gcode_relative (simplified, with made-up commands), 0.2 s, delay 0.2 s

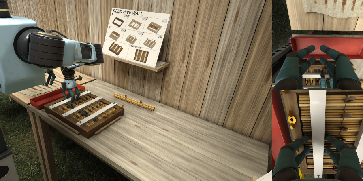R 376 122 61, 0 0 -100, 1 -100 0, 43, tips 19 -30 131, 19 29 131, -19 29 131, -19 -30 131. L 331 300 124, 0 0 -100, 100 2 0, 12, tips 19 14 131, 19 -14 131, -19 -14 131, -19 14 131. Base. Camera -219 -768 633, 74 50 -44, 59 -81 7

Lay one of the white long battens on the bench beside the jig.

T1 G91 G1 X0.1 Y-0.5 Z0.0 A0.0 B0.0 C0.0 S33.2
T1 M100 (thumb) 0.0 2.5 0.0
T1 M100 (index) 0.0 -2.5 -0.1
T1 M100 (middle) 0.0 -2.2 0.0
T1 M100 (ring) 0.0 2.5 0.0
